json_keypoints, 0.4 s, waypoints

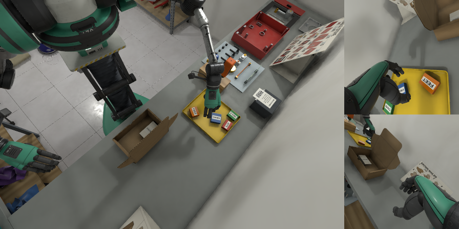R 357 -365 1023, 22 16 -96, 79 56 27, 53, tips 15 13 124, 21 81 125, 4 81 125, -12 81 122, -27 83 110. L 527 317 921, 9 10 -99, -77 63 0, 57, tips 15 -10 125, 24 -83 126, 6 -83 125, -10 -40 66, -21 -39 59. Base. Camera 674 -67 1673, -28 27 -92, 59 81 6
{"right": {"points": [331.4, -383.8, 1138.5, 328.5, -385.3, 1013.1, 385.9, -344.7, 1032.5], "thumb": [15.4, 12.8, 123.9], "index": [21.4, 80.9, 125.3], "middle": [3.8, 80.8, 124.9], "ring": [-12.5, 81.2, 121.6], "little": [-27.0, 83.3, 109.7]}, "left": {"points": [516.6, 305.1, 1039.5, 497.0, 341.6, 920.4, 556.9, 292.5, 920.6], "thumb": [15.0, -10.2, 124.6], "index": [23.7, -82.7, 125.6], "middle": [6.1, -82.6, 125.1], "ring": [-9.8, -40.2, 65.7], "little": [-21.2, -38.7, 59.3]}, "base": [0.0, 0.0, 0.000]}

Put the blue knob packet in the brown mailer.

{"right": {"points": [331.6, -383.9, 1138.3, 328.6, -385.4, 1012.9, 386.2, -344.7, 1032.4], "thumb": [15.5, 12.9, 123.9], "index": [21.4, 81.2, 125.2], "middle": [3.8, 80.6, 124.9], "ring": [-12.4, 81.3, 121.8], "little": [-27.1, 83.4, 109.7]}, "left": {"points": [575.2, 345.8, 1022.0, 563.1, 387.1, 903.5, 615.5, 329.8, 903.6], "thumb": [15.1, -10.5, 124.6], "index": [23.7, -83.5, 125.6], "middle": [6.1, -82.8, 125.1], "ring": [-9.8, -40.2, 65.8], "little": [-21.2, -39.0, 58.6]}}
